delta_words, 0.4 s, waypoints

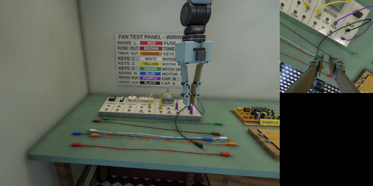R 221 265 602, 4 99 -11, 96 -1 27, 20. Base. Camera 416, 0 36 93, 100 -1 0

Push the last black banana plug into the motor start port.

R left 28 down 30 near 34 tipnear 22 ccw 13 tipright 9 B500500500
